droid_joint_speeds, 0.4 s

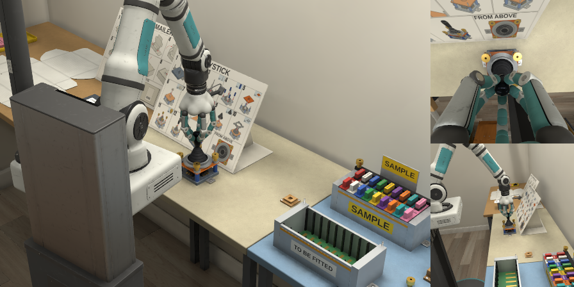R joints -12 24 123 0 32 169, 482 90 946, 0 0 -100, -92 -40 0, 22, tips 0 -19 146, 18 -6 147, 11 15 146, -11 15 147, -18 -6 147. Torso joints 746. Base. Camera -980 -1042 2034, 69 50 -52, 59 -81 0

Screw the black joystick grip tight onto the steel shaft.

[0.00, 0.00, 0.00, 0.00, 0.00, 0.00, 0.79, 0.000, -0.038, 0.009, 0.047, -0.017, 0.017, 0.026, 0.037, 0.014, -0.030, 0.045, 0.017, -0.048, -0.012, 0.017, 0.000, 0.000, 0.000, 0.000]
